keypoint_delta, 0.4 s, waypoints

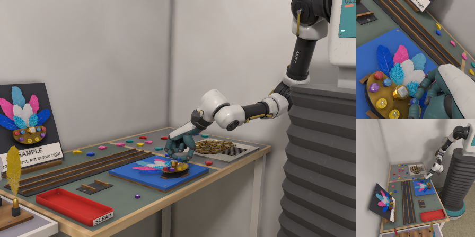R 16 342 1119, 0 100 0, -90 0 43, 3, tips 18 34 106, 18 59 108, 7 44 67, -10 42 60, -21 40 55. Base. Camera 391, 1 18 98, 100 -4 0

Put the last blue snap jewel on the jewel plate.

R500514501496499501504499498t500502500i500498499m500500500r500501499l500500500 B500500500
